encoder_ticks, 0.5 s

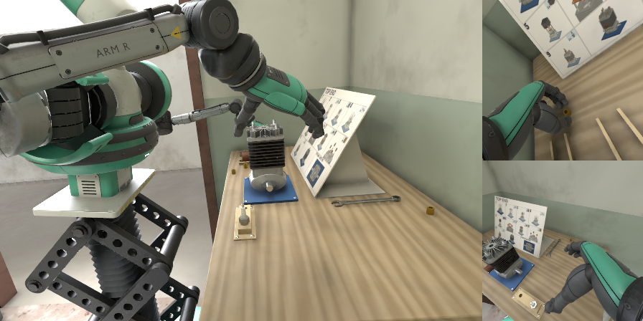R joints 87 92 -65 128 108 -53 39, 420 -205 251, -8 57 -82, 99 15 0, 96, tips 15 -17 120, 21 111 121, 4 111 122, -13 112 119, -28 109 99. L joints -19 58 28 115 57 -64 11, 436 447 25, 0 -1 -100, -100 -4 0, 24, tips 15 -28 125, 24 -66 126, 6 -66 126, -10 -40 66, -21 -39 60. Torso joints 249. Base. Camera 374 -680 347, -4 95 -30, 100 1 -9
3043,3096,1310,3507,3276,1442,2493,96,15,-17,120,21,111,121,4,111,122,-13,112,119,-28,109,99,1833,2708,2362,3352,2694,1325,2172,24,15,-28,125,24,-66,126,6,-66,126,-10,-40,66,-21,-39,60,249,0,0,2048

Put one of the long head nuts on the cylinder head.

3043,3094,1310,3507,3275,1441,2495,96,15,-17,120,21,111,121,4,111,123,-13,112,119,-28,110,99,1833,2701,2344,3342,2683,1344,2167,24,15,-27,125,24,-67,126,6,-67,126,-10,-40,66,-21,-39,60,249,0,0,2048
